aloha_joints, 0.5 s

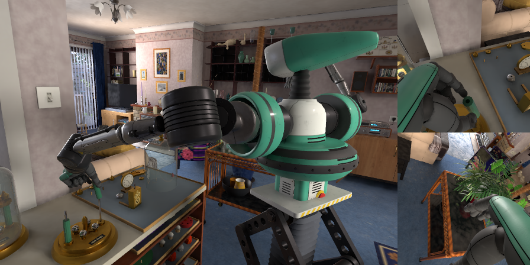R joints 102 77 -39 98 -94 112 -163, 380 -426 1332, 0 -1 -100, 100 -1 0, 96, tips 15 -12 123, 21 106 124, 4 106 125, -13 107 122, -28 104 102. L joints 73 128 -92 99 143 -36 -16, 285 613 1003, 28 -43 -86, -85 -53 0, 16, tips 15 -25 124, 15 -69 126, 7 -43 75, -10 -41 66, -22 -39 59. Torso joints 296. Base. Camera -447 641 1332, 85 -48 -22, -48 -87 4
[1.281, 2.231, -1.608, 1.730, 2.495, -0.623, -0.277, 0.17, 0.015, -0.025, 0.124, 0.015, -0.069, 0.126, 0.007, -0.043, 0.075, -0.010, -0.041, 0.066, -0.022, -0.039, 0.059, 1.774, 1.350, -0.688, 1.718, -1.645, 1.963, -2.837, 1.00, 0.015, -0.012, 0.123, 0.021, 0.106, 0.124, 0.004, 0.106, 0.125, -0.013, 0.107, 0.122, -0.028, 0.104, 0.102, 0.296, 0.000, 0.000, 0.000]

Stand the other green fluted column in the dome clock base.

[1.275, 2.234, -1.606, 1.745, 2.490, -0.611, -0.267, 0.04, 0.015, -0.032, 0.124, 0.016, -0.059, 0.126, 0.006, -0.043, 0.075, -0.010, -0.041, 0.066, -0.021, -0.039, 0.060, 1.774, 1.350, -0.688, 1.719, -1.645, 1.963, -2.837, 1.00, 0.015, -0.012, 0.123, 0.021, 0.106, 0.124, 0.004, 0.106, 0.125, -0.013, 0.107, 0.122, -0.028, 0.104, 0.102, 0.296, 0.000, 0.000, 0.000]
